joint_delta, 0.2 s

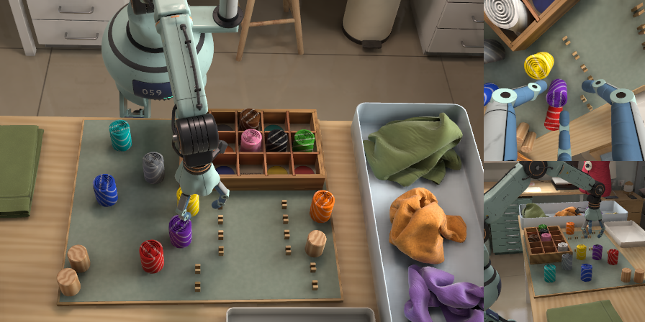R joints -10 32 77 -2 62 -11, 554 101 960, 0 0 -100, 93 37 0, 62, tips 0 -39 146, 34 20 146, -34 20 146. Torso joints 241. Base. Camera 1337 86 2206, -58 8 -81, 7 100 5

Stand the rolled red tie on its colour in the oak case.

R544540424506531448501t500500500i500500500m499500500 B500500500
